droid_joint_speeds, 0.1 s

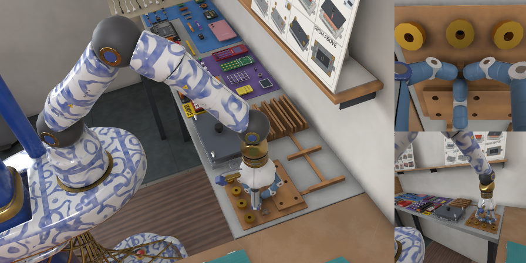R joints 40 39 6 101 -7 40 -83, 446 -277 861, -1 -1 -100, 60 80 -1, 10, tips 0 -12 132, 11 7 132, -11 7 132. Torso joints 541. Base. Camera 189 -841 1695, 18 72 -68, 91 -38 -17

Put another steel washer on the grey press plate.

[0.00, -0.02, 0.00, -0.01, 0.00, 0.03, 0.00, 1.00, 0.000, 0.000, 0.000, 0.000, 0.000, 0.000, 0.000, 0.000, 0.000, 0.001, 0.000, 0.000, 0.00]
